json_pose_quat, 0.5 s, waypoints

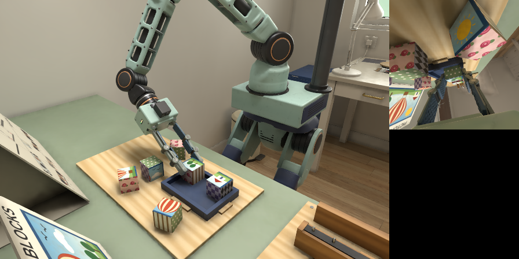R 469 47 59, 1 80 -60, -100 1 -1, 44. Base. Camera 860 475 453, -62 -64 -46, -71 71 -2
{"arm": {"position": [0.469, 0.047, 0.059], "rotation": [0.320, -0.631, 0.633, 0.313], "gripper": 0.044}, "base": [0.000, 0.000, 0.000]}

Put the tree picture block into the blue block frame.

{"arm": {"position": [0.469, 0.047, 0.057], "rotation": [0.319, -0.632, 0.634, 0.312], "gripper": 0.055}}
